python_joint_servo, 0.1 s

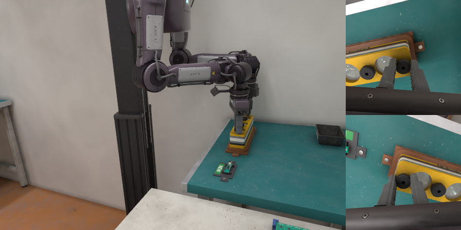R joints -7 6 -44 99 70 -89 144, 317 -72 90, 0 0 -100, -17 99 0, 23. L joints -6 1 -5 96 -71 -90 -133, 361 130 91, 0 0 -100, 50 87 0, 23. Torso joints 902. Base. Camera 278 -992 446, -21 93 -31, 98 20 -5
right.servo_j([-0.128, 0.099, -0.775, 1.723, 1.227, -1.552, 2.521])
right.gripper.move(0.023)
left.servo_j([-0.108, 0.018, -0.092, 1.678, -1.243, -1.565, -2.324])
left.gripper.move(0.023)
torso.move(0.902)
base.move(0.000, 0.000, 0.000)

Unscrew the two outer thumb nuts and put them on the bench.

right.servo_j([-0.122, 0.102, -0.784, 1.722, 1.232, -1.558, 2.527])
right.gripper.move(0.015)
left.servo_j([-0.105, 0.018, -0.096, 1.673, -1.241, -1.563, -2.322])
left.gripper.move(0.014)
